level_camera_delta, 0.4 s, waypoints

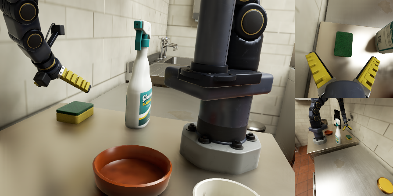R -196 153 606, 18 71 68, 97 -1 -25, 88. Camera 252, 2 27 96, 100 -7 0

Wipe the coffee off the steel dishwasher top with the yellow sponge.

done
